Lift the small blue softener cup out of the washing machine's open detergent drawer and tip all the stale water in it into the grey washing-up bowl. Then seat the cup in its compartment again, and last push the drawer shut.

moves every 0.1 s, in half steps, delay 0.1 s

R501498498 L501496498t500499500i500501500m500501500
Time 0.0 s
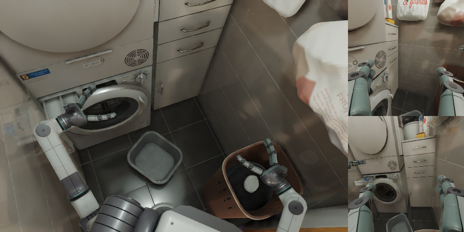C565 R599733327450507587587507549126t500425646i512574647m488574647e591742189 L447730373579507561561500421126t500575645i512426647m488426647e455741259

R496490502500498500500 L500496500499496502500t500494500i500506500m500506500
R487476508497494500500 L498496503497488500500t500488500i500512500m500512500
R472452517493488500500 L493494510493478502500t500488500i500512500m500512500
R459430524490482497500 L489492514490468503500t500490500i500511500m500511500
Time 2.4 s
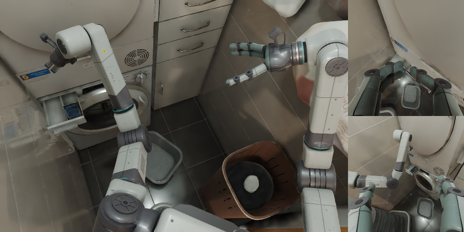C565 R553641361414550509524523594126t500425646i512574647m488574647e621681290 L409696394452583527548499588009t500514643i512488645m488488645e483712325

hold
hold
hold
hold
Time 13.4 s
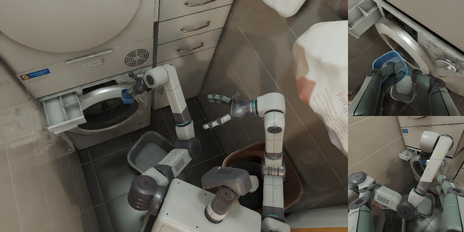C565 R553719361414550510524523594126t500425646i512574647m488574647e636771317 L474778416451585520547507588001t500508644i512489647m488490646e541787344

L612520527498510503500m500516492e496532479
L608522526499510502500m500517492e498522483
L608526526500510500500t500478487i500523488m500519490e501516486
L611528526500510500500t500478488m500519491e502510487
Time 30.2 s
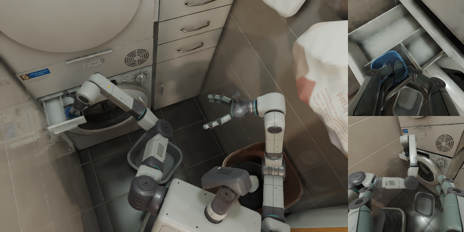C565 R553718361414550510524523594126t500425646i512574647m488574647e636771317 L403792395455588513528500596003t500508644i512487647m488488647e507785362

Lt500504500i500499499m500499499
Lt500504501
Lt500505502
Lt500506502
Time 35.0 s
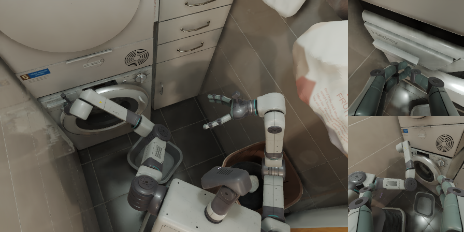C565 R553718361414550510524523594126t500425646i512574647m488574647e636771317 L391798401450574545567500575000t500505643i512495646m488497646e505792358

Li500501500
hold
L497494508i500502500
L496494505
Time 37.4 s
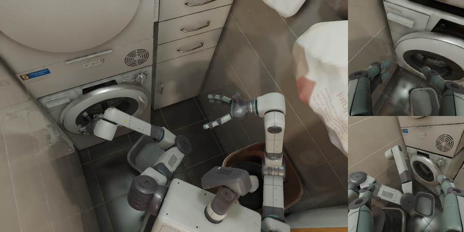C565 R553719361414550510524523594126t500425646i512574647m488574647e636771317 L421791375450574545567500575066t500542645i512459647m488459647e531795346

hold
hold
hold
hold
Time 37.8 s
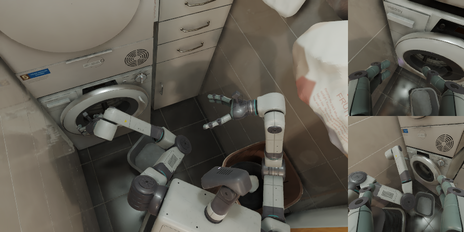C565 R553719361414550510524523594126t500425646i512574647m488574647e636771317 L421791375450574545567500575066t500542645i512459647m488459647e531795346

hold
hold
hold
hold
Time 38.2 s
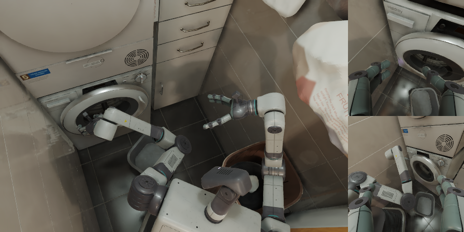C565 R553719361414550510524523594126t500425646i512574647m488574647e636771317 L421791375450574545567500575066t500542645i512459647m488459647e531795346

done
